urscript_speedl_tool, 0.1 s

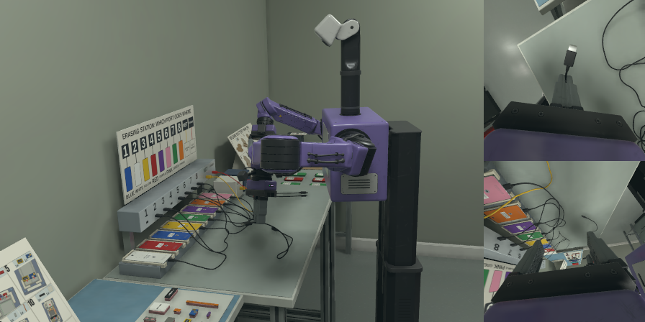R 57 450 1906, -17 82 -55, 96 0 -29, 84. L 28 536 1393, -10 95 -29, -59 18 78, 2. Base. Camera 691, -1 24 97, 100 5 0

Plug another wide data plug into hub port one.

speedl(in_tool([0.000, 0.000, 0.000, 0.00, 0.00, 0.00]), a=5) # right
rq_move(28) # right
speedl(in_tool([0.064, -0.045, 0.186, 0.46, 0.03, 0.48]), a=5) # left
rq_move(255) # left
set_base([0.000, 0.000, 0.00])
